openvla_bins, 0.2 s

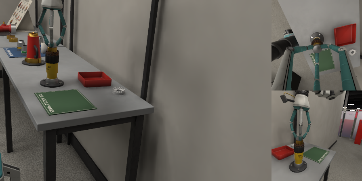R -360 -201 1193, -11 94 33, 95 19 -24, 27, tips 0 -19 199, 19 11 199, -15 10 199. Base. Camera 1189, 10 -94 -33

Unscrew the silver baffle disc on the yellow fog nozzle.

128 128 128 136 52 101 17 128 128 128 128 128 128 128 128 128 128 128 128
